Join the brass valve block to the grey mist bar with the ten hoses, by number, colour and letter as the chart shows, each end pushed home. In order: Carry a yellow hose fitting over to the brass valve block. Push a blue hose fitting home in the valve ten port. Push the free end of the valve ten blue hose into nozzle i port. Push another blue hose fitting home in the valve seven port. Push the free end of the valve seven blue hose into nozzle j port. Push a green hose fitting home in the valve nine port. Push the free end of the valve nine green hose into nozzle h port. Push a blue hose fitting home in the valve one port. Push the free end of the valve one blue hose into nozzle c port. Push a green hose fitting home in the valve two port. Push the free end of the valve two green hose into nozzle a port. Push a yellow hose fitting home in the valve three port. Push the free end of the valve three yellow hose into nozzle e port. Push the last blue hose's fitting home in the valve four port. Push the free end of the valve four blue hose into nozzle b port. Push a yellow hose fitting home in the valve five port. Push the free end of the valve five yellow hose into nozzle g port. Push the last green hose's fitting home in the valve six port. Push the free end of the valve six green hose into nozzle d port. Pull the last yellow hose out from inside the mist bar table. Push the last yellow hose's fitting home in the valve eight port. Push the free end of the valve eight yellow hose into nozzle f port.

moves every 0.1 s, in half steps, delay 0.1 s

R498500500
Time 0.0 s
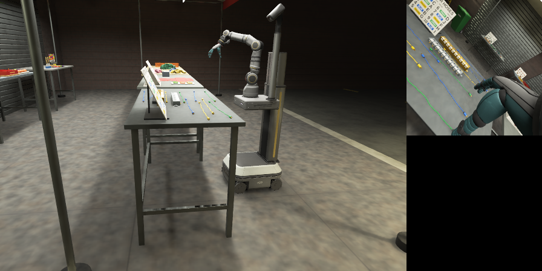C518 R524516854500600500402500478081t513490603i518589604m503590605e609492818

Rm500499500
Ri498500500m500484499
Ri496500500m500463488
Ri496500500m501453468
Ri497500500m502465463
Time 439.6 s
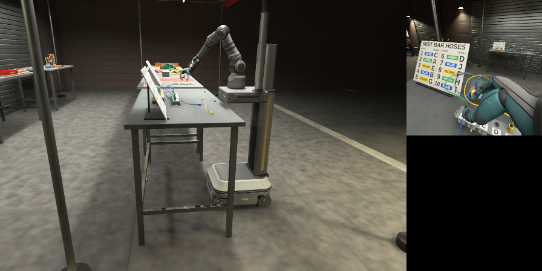C518 R464554739509573432402495482012t513522604i513557605m505536562e531473741

R544516450497424491500e448536480
R528534446497424491500
R517554452497426493500
R514568462497426493500
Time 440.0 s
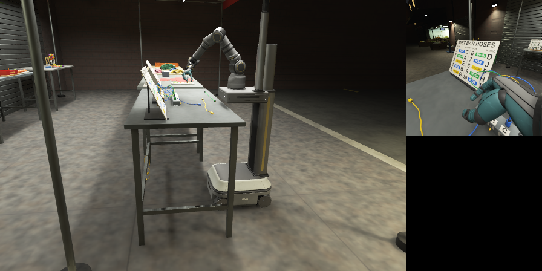C518 R474557731541571443419499441012t513522604i513557605m505536562e525477738

R513578470497426493500
R516586476497426493500
R518602476497428493500
R521614479497434493500
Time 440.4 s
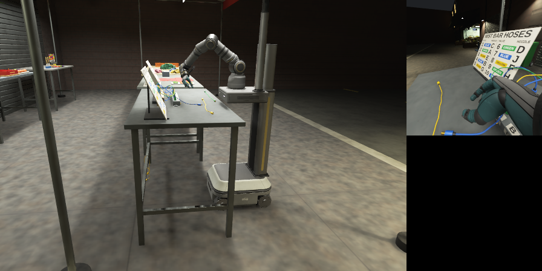C518 R477569727562569463448500414012t513522604i513557605m505536562e512489736

R521612483499450494500
R520596489499468496500
R515570494
R510548498
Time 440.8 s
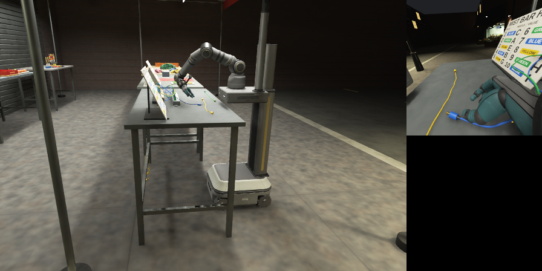C518 R480583725572566479472501404012t513522604i513557605m505536562e504503733

R506526499500498502500
hold
R502504500
hold
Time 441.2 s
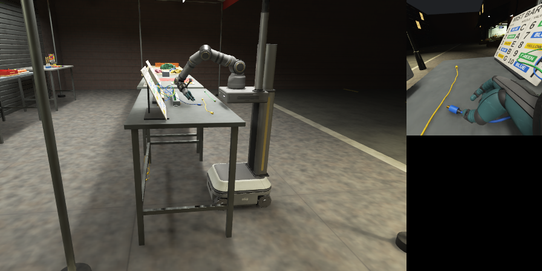C518 R481590725572567481474500403012t513522604i513557605m505536562e502507733

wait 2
R512506498502502500500
R525512494502504502500
R540520490503508507500
R548524487503510509500
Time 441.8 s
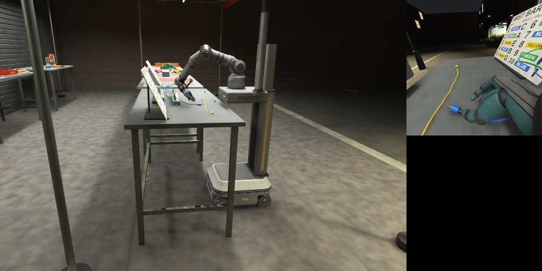C518 R483590724572567481474500404012t513522604i513557605m505536562e502506733

R544528488503510509500
R536530491
R523528495
R512524498500502502500
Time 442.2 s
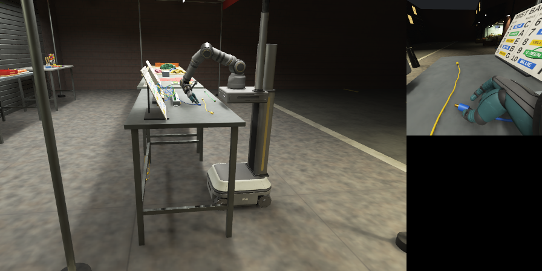C518 R489594723568570478469500405012t513522604i513557605m505536562e504503731

R506516499
hold
R502504500i500501500
Rt499499500
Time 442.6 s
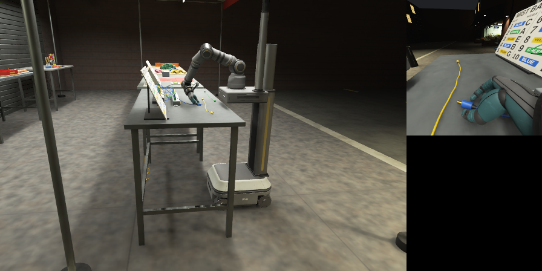C518 R491597722567570477468500405012t513522604i513557605m505536562e504504731

hold
Ri499501500
Rt499501500i499498500
R504506499t499504500i500496500
hold
Rt499504500i500495500
Rt499504500i500495500
Rt499504500i500495500
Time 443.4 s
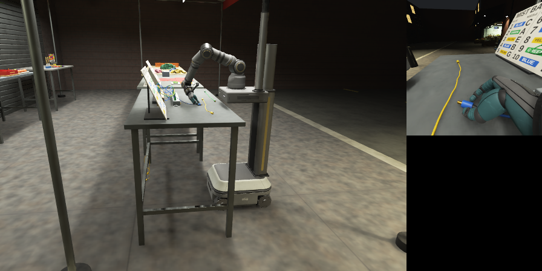C518 R491597722567571477468500405008t514525604i513554606m505536562e504504731

Rt499504500i500494500
R504504503t499504500i500493500
R504500503t499505500i500492499
R504490503t499503499i500493498
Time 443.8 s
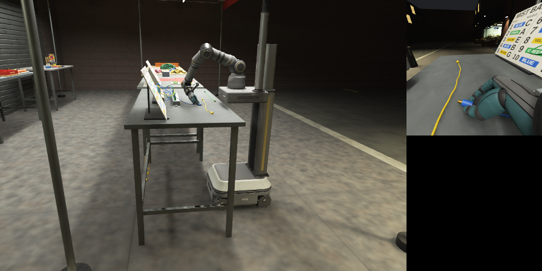C518 R491597722567571477468499405004t514528605i513552607m505536562e504504731

R504478503t500509497i501488495m500500498
R502464502t501515494i503483493m500500497
R500458500t501513496i502489496
R500466500t501509497i501493498m500500497
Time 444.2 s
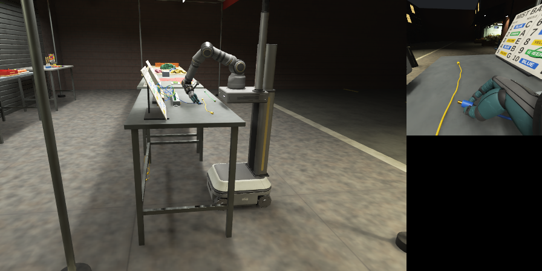C518 R491595722567571477468500405002t513528605i513549605m506536561e505502730

Rm500500497
hold
Rm500500497
hold
